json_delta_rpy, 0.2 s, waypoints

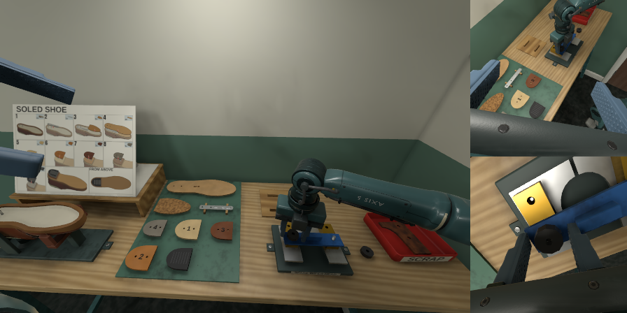R 453 -76 80, 2 -1 -100, -8 -100 1, 45. L 244 238 466, 56 -61 -56, -81 -53 -23, 110. Base. Camera 117 18 532, 83 17 -54, 21 -98 0

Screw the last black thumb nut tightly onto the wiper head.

{"right": {"position": {"x": 0.2, "y": -1.0, "z": 14.0}, "rotation": {"roll": 0.0, "pitch": 0.0, "yaw": 1.0}}, "left": {"position": {"x": -0.1, "y": 0.3, "z": -0.3}}}
